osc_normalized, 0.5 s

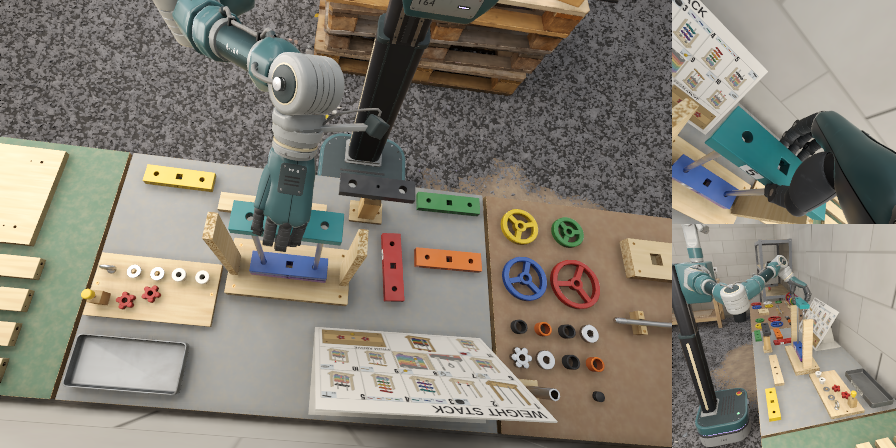R 590 -238 379, 2 -15 -99, 100 3 2, 42, tips 16 18 124, 22 76 126, 4 76 126, -12 76 122, -28 72 109. Base. Camera 791 -202 933, -35 7 -93, -8 99 10

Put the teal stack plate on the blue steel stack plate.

[0.008, 0.001, -0.210, 0.017, -0.032, -0.023, 0.43, 0.000, 0.000, 0.000, 0.000, 0.000, 0.000, 0.000, 0.000, 0.000, 0.000, 0.000, 0.000, 0.000, 0.000, 0.000, 0.000, 0.000, 0.000]
